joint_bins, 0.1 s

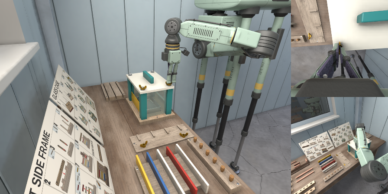R joints -94 101 69 131 -112 -98 -36, 523 146 936, 0 0 -100, -8 -100 0, 3. Torso joints 617. Base. Camera 921 868 1252, -31 -84 -45, -94 35 -1

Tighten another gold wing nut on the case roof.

129 127 127 127 128 127 149 0 128 128 128 128
